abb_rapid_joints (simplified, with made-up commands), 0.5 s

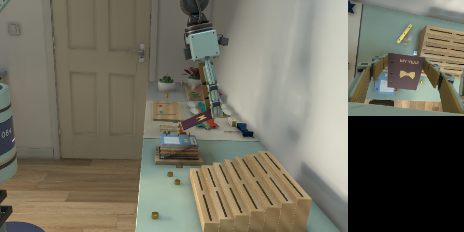R joints 7 38 102 -9 25 -1, 877 -129 207, 25 -10 -96, 1 -99 10, 105. Torso joints 149. Base. Camera 701 -1068 466, 5 95 -30, 100 -3 6
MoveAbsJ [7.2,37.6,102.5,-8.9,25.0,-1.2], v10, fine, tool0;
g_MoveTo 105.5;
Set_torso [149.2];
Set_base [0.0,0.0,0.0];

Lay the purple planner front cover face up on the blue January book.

MoveAbsJ [5.0,45.4,91.3,-2.6,50.2,-5.0], v200, fine, tool0;
g_MoveTo 94.8;
Set_base [0.1,0.1,0.0];
